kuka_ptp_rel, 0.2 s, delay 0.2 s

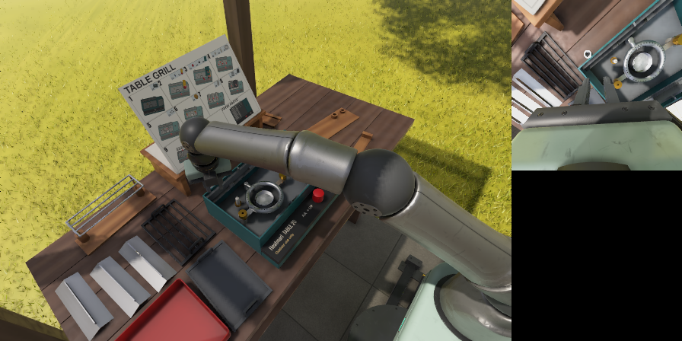R joints -29 48 -24 58 11 70 44, 698 183 178, 14 -9 -99, -55 -84 0, 25. Torso joints 468. Base. Camera 260 434 775, 48 -46 -75, -74 -67 -7

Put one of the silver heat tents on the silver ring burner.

PTP_REL {A1 -0.15, A2 -0.27, A3 -0.05, A4 0.38, A5 -0.07, A6 -0.17, A7 0.04}
SET_base({forward -1.0, left 63.0, turn_left -0.01})
